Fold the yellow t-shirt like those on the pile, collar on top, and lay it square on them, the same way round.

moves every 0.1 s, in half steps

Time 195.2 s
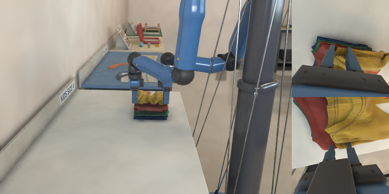C518 R528630633500599511500489599034e608573629 L487631634500599511499489599032e541575568

R500508500 L500508500501500502497
L500502500500500500509
hold
hold
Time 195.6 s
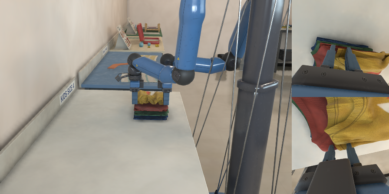C518 R528631633501599512500488599034e608573629 L487632634500599512499488599029e541575568

hold
hold
hold
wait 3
R500502500 L502502499
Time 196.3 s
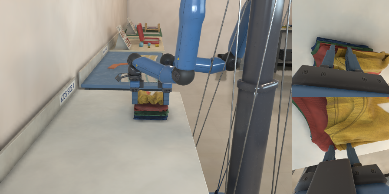C518 R528631633501599512500488599034e608573629 L487632634500599512499488599031e541575568

R500504500
R500504500 L500504500
R500504500
hold
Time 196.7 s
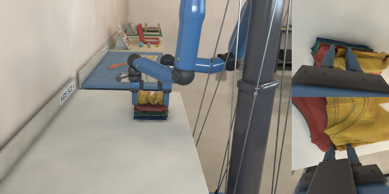C518 R528632633501599512500488599034e608573629 L487632634500599512499488599031e541575568

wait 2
R500502500500500500496 L500502500
R501502502500500500492 L500504500500500500496
hold
R500500504500500500488 L500502500500500500492
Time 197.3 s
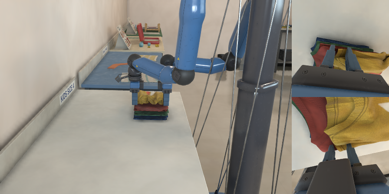C518 R528632633501599512500488599034e608573629 L487632634500599512499488599031e541575568

L501500502
R500500504500500500495 L502500503500500500495
R500500504 L500502504
R500500504500500500496 L499502503500500500496
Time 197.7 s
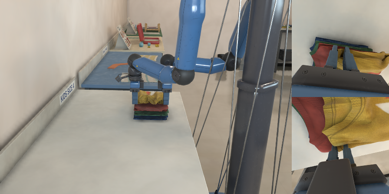C518 R528632634500599512500488599018e608573629 L487632634500599512499488599019e541575568

L499502503
R500502504500498500494 L500502504498500501493
R499502506 L500502504
R499502506500500500495 L500502504
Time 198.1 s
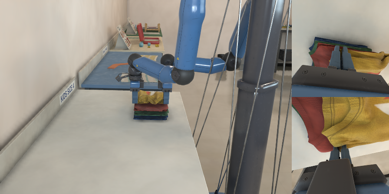C518 R528632635500599512499488599010e608573629 L487632635499599512499488599009e541575569

R500500507500502500495 L500502507
R501502509 L499502510
R500504507
R500504507 L500502507
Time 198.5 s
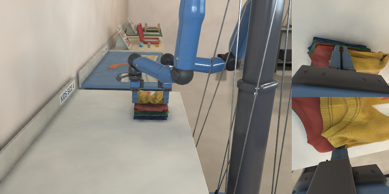C518 R528631636500599512500488599004e608573630 L487632636499599512499488599009e540575570

R502504506500500500490
hold
hold
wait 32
L500500504
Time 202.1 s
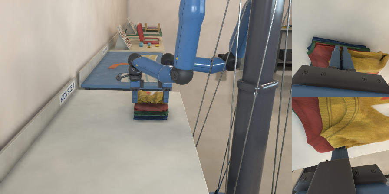C518 R528631636500599512500488599003e608573630 L487632637499599512499488599009e540575570

hold
hold
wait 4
R501500502499500498500 L499498503
R501496502 L500494500499500498500
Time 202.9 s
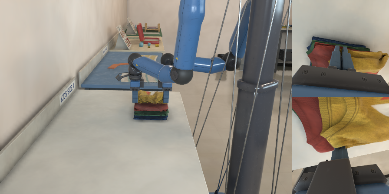C518 R528631636500599511499489599003e608573630 L487632637499599512499488599008e540575570

R498494501 L500492500499502498495
R500494500499500498500 L500492500
R501494497497500499500 L499492498497500499500
R500494496496500500500 L498494494496500500500
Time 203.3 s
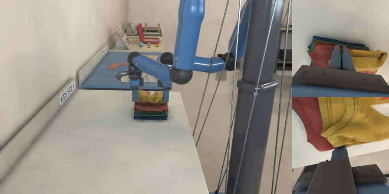C518 R528630636501599510499490599003e608573630 L487630637500599510500490599008e539575571

R498496494496500500500 L499496491496500500500
R500496493496500500500 L503496489494500499500
R502498492496500500500 L501496487494500499500
R502500492496500500500 L500498488496500500500
